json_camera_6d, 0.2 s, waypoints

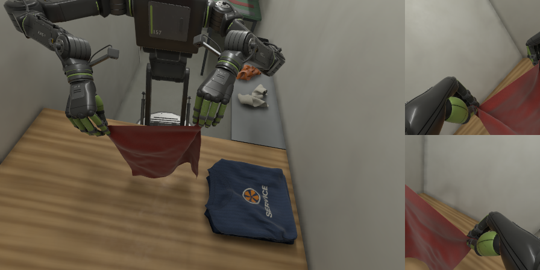R -273 -13 593, 20 74 64, 7 64 -76, 0, tips 16 46 124, 22 53 126, 5 48 125, -13 47 122, -28 49 109. L -11 -40 551, -32 82 47, 30 -39 87, 0, tips 13 -43 123, 21 -49 125, 2 -49 125, -13 -47 122, -28 -49 109. Base. Camera 827, 17 -59 -79
{"right": {"position": [-0.273, -0.013, 0.593], "rotation": [0.978, -0.198, -0.071, 0.075, 0.643, -0.762], "gripper": 0.000, "thumb": [0.016, 0.046, 0.124], "index": [0.022, 0.053, 0.126], "middle": [0.005, 0.048, 0.125], "ring": [-0.013, 0.047, 0.122], "little": [-0.028, 0.049, 0.109]}, "left": {"position": [-0.011, -0.040, 0.551], "rotation": [-0.899, -0.420, 0.127, 0.304, -0.385, 0.871], "gripper": 0.000, "thumb": [0.013, -0.043, 0.123], "index": [0.021, -0.049, 0.125], "middle": [0.002, -0.049, 0.125], "ring": [-0.013, -0.047, 0.122], "little": [-0.028, -0.049, 0.109]}, "base": [0.000, 0.000, 0.000]}

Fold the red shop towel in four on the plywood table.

{"right": {"position": [-0.284, -0.011, 0.581], "rotation": [0.990, -0.143, -0.010, 0.082, 0.621, -0.779], "gripper": 0.000, "thumb": [0.019, 0.077, 0.106], "index": [0.018, 0.029, 0.115], "middle": [0.005, 0.039, 0.120], "ring": [-0.013, 0.047, 0.122], "little": [-0.028, 0.049, 0.109]}, "left": {"position": [-0.015, -0.019, 0.554], "rotation": [-0.912, -0.396, 0.106, 0.280, -0.414, 0.866], "gripper": 0.000, "thumb": [0.020, -0.074, 0.106], "index": [0.019, -0.030, 0.116], "middle": [0.005, -0.040, 0.120], "ring": [-0.013, -0.048, 0.122], "little": [-0.028, -0.049, 0.109]}, "base": [0.000, 0.000, 0.000]}
